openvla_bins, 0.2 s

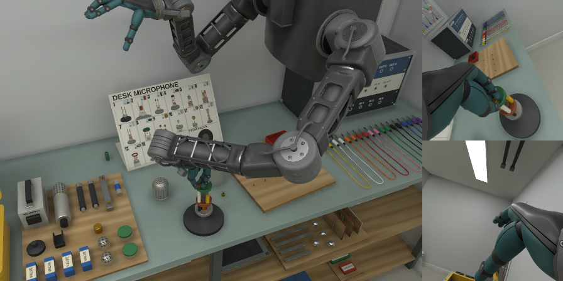R -258 -280 959, -58 80 -12, -57 -51 -64, 96, tips 15 -12 123, 21 106 124, 4 106 125, -13 107 122. L -38 134 1160, -2 78 63, -78 38 -50, 3, tips 15 -37 124, 24 -55 126, 6 -54 125, -10 -43 56. Base. Camera 1009, 2 -78 -62

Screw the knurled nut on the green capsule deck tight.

128 128 128 128 128 128 255 128 128 128 128 128 128 128 128 128 128 128 128 128 128 128 128 124 125 0 127 132 129 128 127 128 128 128 128 128 128 128 128 128 128
